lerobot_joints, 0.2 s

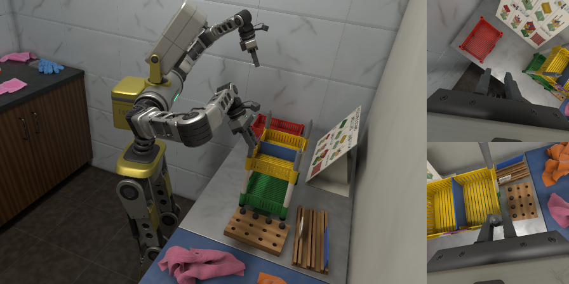R joints 116 41 -96 125 -103 93 95, 438 -150 294, 56 -14 -82, -24 -97 1, 19. L joints 145 65 -103 105 103 -103 -131, 406 332 440, 42 7 -91, 18 -98 0, 30. Torso joints 471. Base. Camera 399 -1223 936, -8 85 -52, 98 15 9
{"right_j1.pos": 115.6, "right_j2.pos": 41.1, "right_j3.pos": -95.8, "right_j4.pos": 124.7, "right_j5.pos": -102.8, "right_j6.pos": 92.5, "right_j7.pos": 95.5, "right_grip.pos": 17, "left_j1.pos": 144.9, "left_j2.pos": 64.8, "left_j3.pos": -103.1, "left_j4.pos": 104.6, "left_j5.pos": 102.7, "left_j6.pos": -103.4, "left_j7.pos": -131.4, "left_grip.pos": 27, "t1.pos": 471.3, "forward.pos": 0.0, "left.pos": 0.0, "turn_left.pos": 0.0}

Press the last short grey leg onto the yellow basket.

{"right_j1.pos": 114.9, "right_j2.pos": 41.2, "right_j3.pos": -96.2, "right_j4.pos": 125.2, "right_j5.pos": -103.6, "right_j6.pos": 92.2, "right_j7.pos": 96.0, "right_grip.pos": 0, "left_j1.pos": 144.9, "left_j2.pos": 64.8, "left_j3.pos": -103.1, "left_j4.pos": 104.6, "left_j5.pos": 102.7, "left_j6.pos": -103.4, "left_j7.pos": -131.4, "left_grip.pos": 27, "t1.pos": 471.3, "forward.pos": 0.0, "left.pos": 0.0, "turn_left.pos": 0.0}
